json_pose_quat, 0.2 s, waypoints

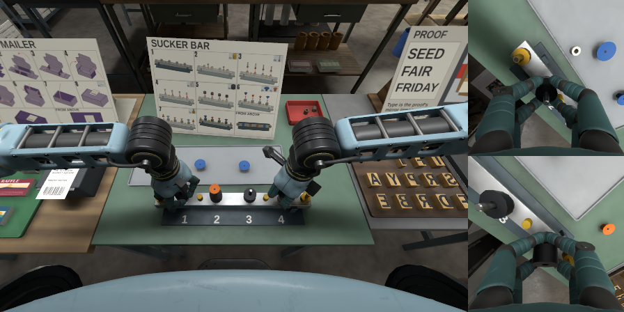R 309 -132 84, 0 0 -100, 69 -72 0, 0, tips 19 -8 129, 19 6 128, -19 6 129, -19 -7 129. L 311 138 83, 0 0 -100, 78 -62 0, 8, tips 19 12 130, 19 -12 129, -19 -12 130, -19 13 130. Base. Head 0 57. Camera 123 1 560, 54 0 -84, 0 -100 0
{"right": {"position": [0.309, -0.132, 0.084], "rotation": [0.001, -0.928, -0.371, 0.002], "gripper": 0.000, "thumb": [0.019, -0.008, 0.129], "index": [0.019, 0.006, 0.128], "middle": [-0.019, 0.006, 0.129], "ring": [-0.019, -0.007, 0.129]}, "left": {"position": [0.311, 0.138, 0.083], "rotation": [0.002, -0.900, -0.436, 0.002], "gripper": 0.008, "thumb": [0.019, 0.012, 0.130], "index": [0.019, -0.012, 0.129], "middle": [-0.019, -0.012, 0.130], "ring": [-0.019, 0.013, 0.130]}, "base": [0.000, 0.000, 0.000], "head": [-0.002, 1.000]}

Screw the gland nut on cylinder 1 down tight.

{"right": {"position": [0.309, -0.131, 0.084], "rotation": [0.000, -0.999, -0.045, 0.000], "thumb": [0.019, -0.010, 0.130], "index": [0.019, 0.008, 0.129], "middle": [-0.019, 0.005, 0.129]}, "left": {"position": [0.309, 0.138, 0.084], "rotation": [0.002, -0.993, -0.115, 0.002], "gripper": 0.000, "thumb": [0.019, 0.006, 0.127], "index": [0.019, -0.001, 0.124], "middle": [-0.019, -0.001, 0.125], "ring": [-0.019, 0.001, 0.124]}, "head": [-0.004, 1.000]}
